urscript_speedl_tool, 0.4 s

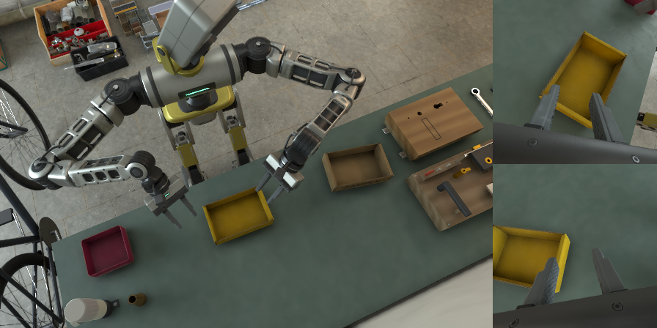R -212 930 228, 45 74 -50, -75 0 -67, 45. L 22 925 299, -51 74 -43, -64 0 77, 40. Base. Camera 1081, -3 92 39, 100 4 0

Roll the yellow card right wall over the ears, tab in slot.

halt
